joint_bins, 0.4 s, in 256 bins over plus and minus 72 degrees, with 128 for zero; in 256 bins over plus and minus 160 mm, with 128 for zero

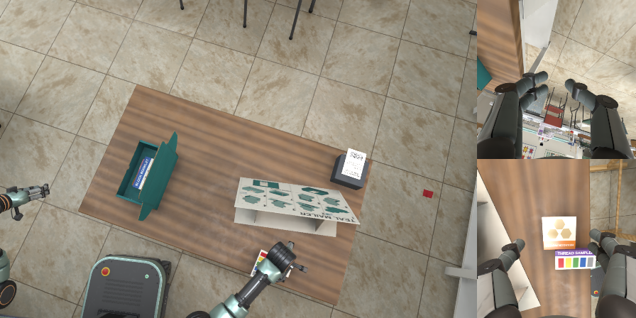R joints 17 67 48 48 -86 159, 347 -797 96, -10 -21 -97, -96 28 4, 101, tips 0 -60 146, 12 58 147, -12 58 147. L joints 5 -3 121 7 -97 -83, 514 184 101, 47 -17 -86, -3 98 -21, 25, tips 0 22 145, 12 -21 146, -12 -20 146. Torso joints 710. Base. Camera 413 -617 1327, 24 3 -97, 11 -99 -1

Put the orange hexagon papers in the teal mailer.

123 127 127 128 133 133 204 128 128 128 128 128 128 128 128 128 128 128 128 128 128 128 52 128 128 128 128 128 128 128 128 128 128 128 128 128
